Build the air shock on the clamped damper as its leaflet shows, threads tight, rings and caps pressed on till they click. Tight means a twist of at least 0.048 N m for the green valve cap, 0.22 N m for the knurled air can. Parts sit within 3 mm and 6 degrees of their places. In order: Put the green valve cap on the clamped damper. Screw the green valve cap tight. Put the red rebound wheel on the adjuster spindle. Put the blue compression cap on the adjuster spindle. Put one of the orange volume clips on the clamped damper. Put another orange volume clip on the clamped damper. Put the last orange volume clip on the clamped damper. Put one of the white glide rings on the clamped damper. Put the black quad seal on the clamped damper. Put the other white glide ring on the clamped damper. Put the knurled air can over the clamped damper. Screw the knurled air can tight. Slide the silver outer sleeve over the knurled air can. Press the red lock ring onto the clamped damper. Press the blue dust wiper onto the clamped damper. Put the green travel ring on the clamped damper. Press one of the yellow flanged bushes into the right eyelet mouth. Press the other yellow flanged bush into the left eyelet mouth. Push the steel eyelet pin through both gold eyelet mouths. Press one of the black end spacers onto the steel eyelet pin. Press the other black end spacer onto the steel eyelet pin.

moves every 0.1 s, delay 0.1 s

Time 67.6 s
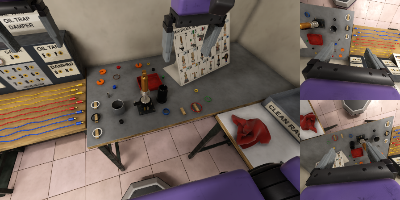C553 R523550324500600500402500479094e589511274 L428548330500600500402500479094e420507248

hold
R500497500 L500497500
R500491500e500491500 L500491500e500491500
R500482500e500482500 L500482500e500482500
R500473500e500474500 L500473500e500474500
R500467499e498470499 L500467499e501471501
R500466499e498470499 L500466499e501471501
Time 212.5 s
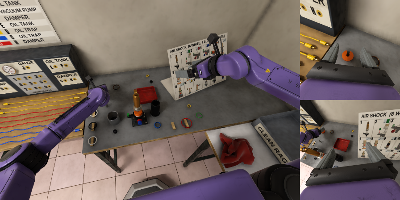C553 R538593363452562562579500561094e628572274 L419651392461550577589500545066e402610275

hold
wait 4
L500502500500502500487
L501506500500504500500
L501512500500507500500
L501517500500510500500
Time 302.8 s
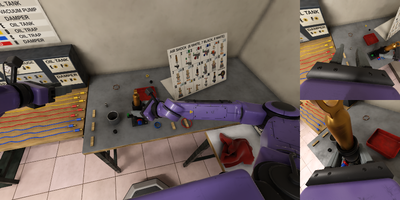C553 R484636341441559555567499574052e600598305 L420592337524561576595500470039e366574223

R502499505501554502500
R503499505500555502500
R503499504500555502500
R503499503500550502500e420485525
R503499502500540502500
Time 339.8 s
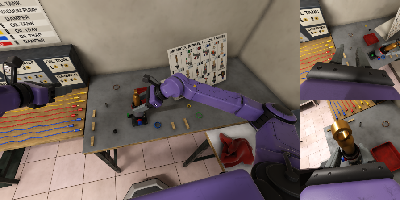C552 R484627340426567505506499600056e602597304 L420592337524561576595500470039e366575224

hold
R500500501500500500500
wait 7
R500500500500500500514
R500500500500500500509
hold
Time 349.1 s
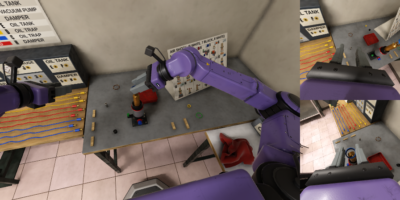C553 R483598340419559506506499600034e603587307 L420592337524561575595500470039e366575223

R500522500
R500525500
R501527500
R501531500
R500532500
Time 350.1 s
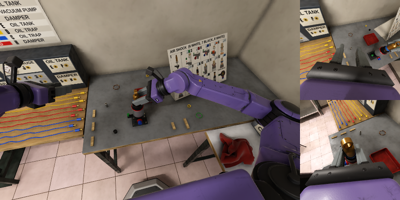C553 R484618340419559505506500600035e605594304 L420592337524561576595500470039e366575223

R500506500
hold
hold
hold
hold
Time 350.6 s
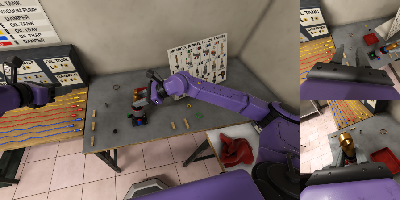C553 R483620340419559505506500600034e604595303 L420592337524561576595500470039e366575223

R500500500
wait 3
R500500500500500500515
R500500500500500500509
hold
hold
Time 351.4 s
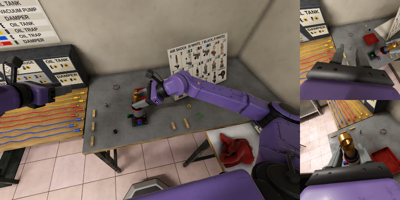C553 R483620340419559505506500600043e604595303 L420592337524561575595500470039e366575223

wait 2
R505499500
R510497500
R520494499
R530492499
R541494500500499499500
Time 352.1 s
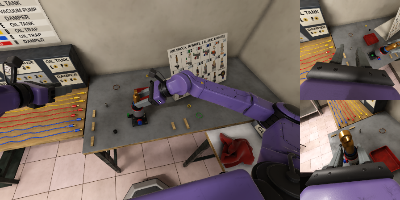C553 R489618340419559506507499600043e608593300 L420592336524561575595500470039e366575223

R549499502500498498500
R555509504500497496500
R560518507500496495473
R563525509500495494500
R565529511500494493500
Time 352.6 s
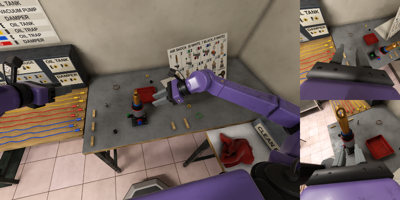C553 R510622342422563503503499600016e620586289 L420592337524561575595500470039e366575223

R565531511500494493500
R566531511500494493500
R566531511500494493500
R566531510500493493500
R566530511500493493500
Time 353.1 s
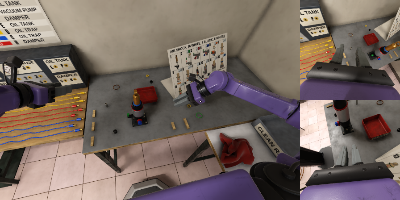C553 R536634346428570497494499600016e625581281 L420592337524561576595500470039e366575223

R566531510500493493500
R566530511500494493500
R565531510500494493500
R562529510500494493500
R557527509500494494500e497508504
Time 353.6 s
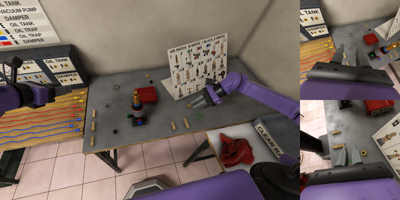C553 R563646350435576491485499599016e625580279 L420592337524561576595500470039e366575223

R545521507500496495500e498508502
R532515505500497496500
R517508503
hold
hold
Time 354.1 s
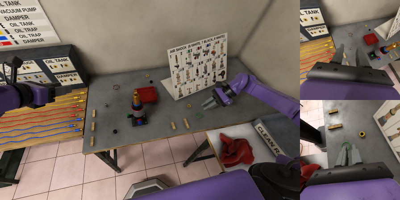C553 R575652352439579488481500598016e625583280 L420592336524561575595500470039e366575223

hold
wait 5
R498502499500500500503
R496504499
R491508497500500500495
R487511496
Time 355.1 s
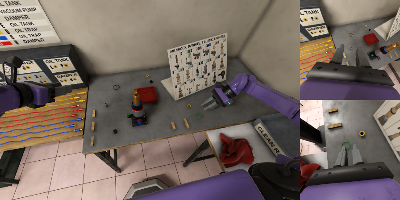C553 R575653352440579488481500598019e625583280 L420592337524561575595500470039e366575223

R483515495
R483516495
R485516496
R488514497
R493510498
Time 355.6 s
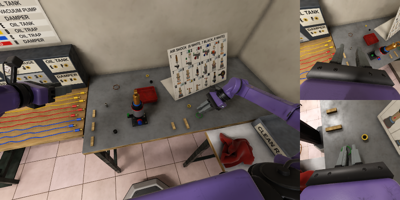C553 R569658350440579488481500598015e624585282 L420592337524561575595500470039e366575223

R496507499
hold
R499502500
hold
R500500500500500500485
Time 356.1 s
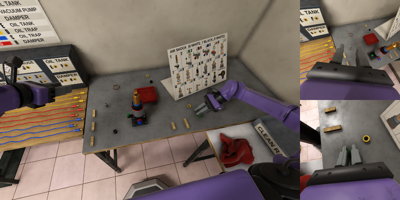C553 R567661350440579488481500598015e623586282 L420592337524561575595500470039e366575223

R500500500
hold
hold
hold
hold
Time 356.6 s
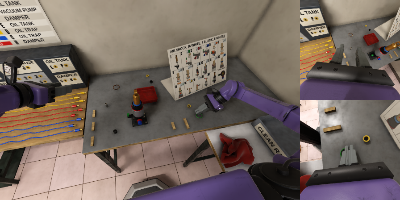C553 R567661350440579488481500598002e623586282 L420592337524561575595500470039e366575223

R500496500
R499490500
R495480500500503499500
R489472499499506498500
R479464499499513496500
R470460498498519494500
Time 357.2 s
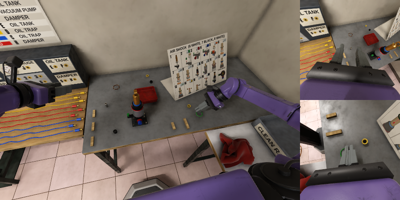C553 R563652350441581493489501599002e625582280 L420592337524561575595500470039e366575223

R461458497498525493500
R455458497498529493500
R452457497499532493500
R452458497500533494500
R452457497501534495500
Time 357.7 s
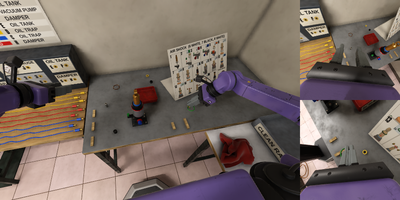C553 R547636349450586511526502597002e626578278 L420592337524561575595500470039e366575223

R452457497501534497500
R452457497502534498500e485513527
R452457497502534499500e478516537
R452457497503534500500
R452456498504534502500
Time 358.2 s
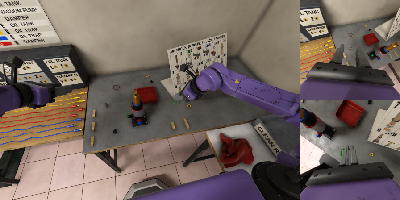C553 R526618347465587535570499572002e620582289 L420592337524561575595500470039e366575223

R452456497505534503500
R452456497506533503500
R453457497507532504500
R454459496508531504500
R458467496507526505500
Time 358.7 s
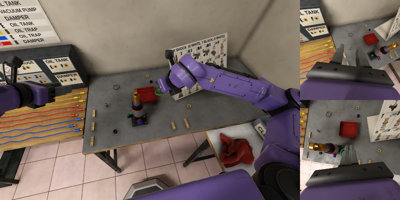C553 R509602347480582553592498538002e600580310 L420592337524561575595500470039e366575223

R463476495506520504500
R473487496504513503500e463487519
R483495497e476495511 Le501500500
R491499499
hold
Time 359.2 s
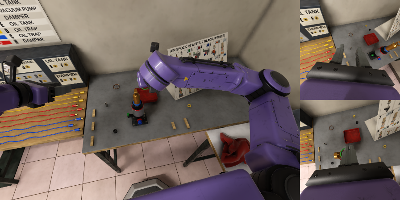C553 R498596345488579561598500520002e586574318 L420592337524561576595500470039e366575223

hold
hold
R500500499
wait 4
R498500500
R494500499
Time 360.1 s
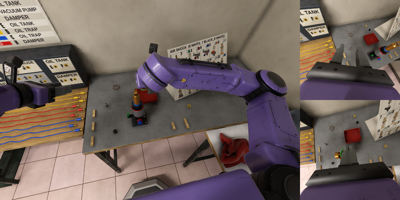C553 R498596345488579561598500520002e585575319 L420592337524561575595500470039e366575223

R488500498
R483501496
R482502496
R483504496
R487506497
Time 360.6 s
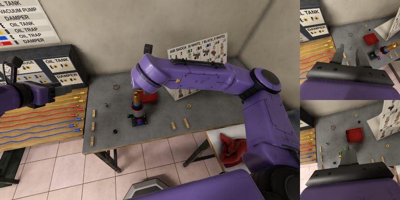C553 R492597344488579561598500520002e580574321 L420592337524561575595500470039e366575223

R492508498
R496510499
R499511499
R500509500
R500507500
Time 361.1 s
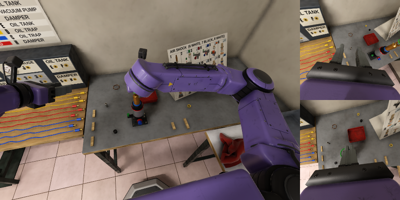C553 R490600344488579561598500520002e578576321 L420592337524561575595500470039e366575223

hold
R500502500
hold
hold
R500500500500500500515
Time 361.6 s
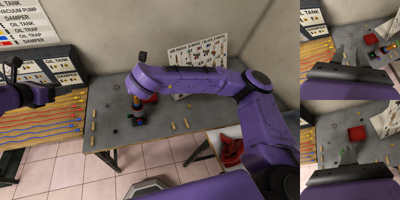C553 R490602344488579561598500520002e578576321 L420592337524561576595500470039e366575223

R501500500500500500506
hold
hold
hold
R500498500
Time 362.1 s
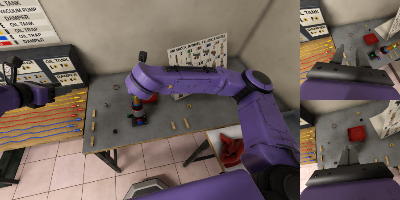C553 R490602344488579561598500520005e578576321 L420593337524561575595500470039e366575223

R502495500
R501492500
R501490500
R500490500
R500492500500501500513
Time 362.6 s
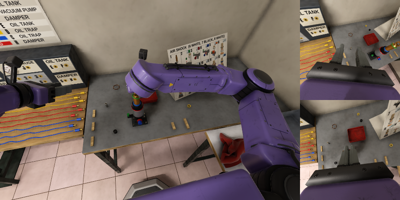C553 R490599344488579561598500520006e578575321 L420592337524561576595500470039e366575223

R499495500501500500500
R498497499504500501500
R494498498509500502500
R491498497513500503500
R489498496516500503500
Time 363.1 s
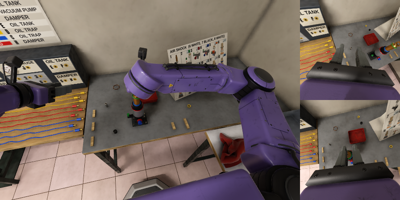C553 R489597343487574566598500519019e577574321 L420592336524561575595500470039e366575223

R489498495517500503500
R491499496515500503500
R494500497511500502500
R497505498
R499511499
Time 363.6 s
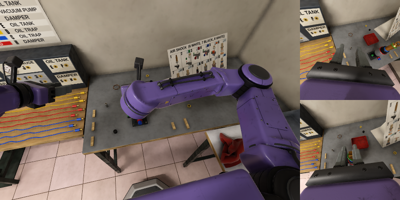C553 R485597342484560579598500519019e574572322 L420592337524561575595500470039e366575223

R500516500
R500518500
R500515500e502513500
R500511500e501509500
R500507500e501506500
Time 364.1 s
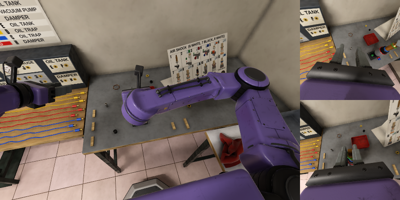C553 R485603342484559579598500520019e574575322 L420592336524561575595500470039e366574223

R500505500e501504500
R500504500
R500504500
R500503500
R500503500500500500504
